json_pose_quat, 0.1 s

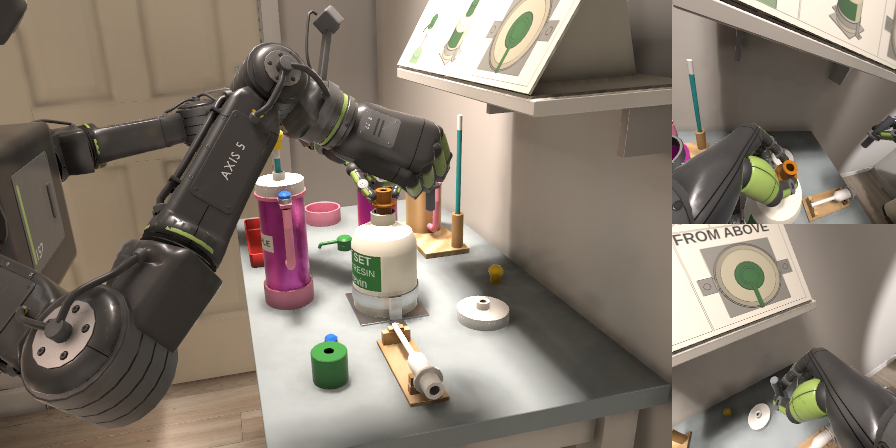R 607 -236 265, 51 54 -67, 73 -69 0, 0, tips 15 36 124, 16 58 126, 7 45 63, -10 43 55, -22 42 51. L 601 -56 190, 1 -80 -60, -100 -1 0, 11, tips 15 -28 124, 15 -64 125, 6 -44 74, -10 -40 66, -21 -39 60. Base. Camera 377 -855 446, 17 92 -34, 98 -20 -5
{"right": {"position": [0.607, -0.236, 0.265], "rotation": [0.160, -0.839, -0.363, -0.371], "gripper": 0.000, "thumb": [0.015, 0.036, 0.124], "index": [0.016, 0.058, 0.126], "middle": [0.007, 0.045, 0.063], "ring": [-0.010, 0.043, 0.055], "little": [-0.022, 0.042, 0.051]}, "left": {"position": [0.601, -0.056, 0.190], "rotation": [0.317, 0.634, -0.629, 0.319], "gripper": 0.011, "thumb": [0.015, -0.028, 0.124], "index": [0.015, -0.064, 0.125], "middle": [0.006, -0.044, 0.074], "ring": [-0.010, -0.040, 0.066], "little": [-0.021, -0.039, 0.060]}, "base": [0.000, 0.000, 0.000]}

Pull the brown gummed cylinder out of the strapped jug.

{"right": {"thumb": [0.017, 0.047, 0.121], "index": [0.018, 0.046, 0.122], "middle": [0.007, 0.045, 0.064], "ring": [-0.010, 0.044, 0.055], "little": [-0.021, 0.042, 0.051]}, "left": {"position": [0.601, -0.056, 0.237], "rotation": [0.316, 0.633, -0.630, 0.319], "gripper": 0.000, "thumb": [0.017, -0.049, 0.117], "index": [0.018, -0.047, 0.119], "middle": [0.006, -0.044, 0.071], "ring": [-0.010, -0.040, 0.063], "little": [-0.021, -0.039, 0.057]}}
